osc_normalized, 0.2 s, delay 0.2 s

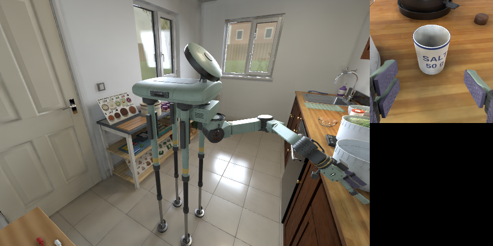R 876 -137 970, 85 -15 -50, -17 -99 0, 86. Base. Camera 465 -845 1467, -42 81 -41, 89 46 -1

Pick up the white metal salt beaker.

[0.150, -0.024, -0.028, 0.000, 0.000, 0.000, -0.43, 0.000, 0.000, 0.000]
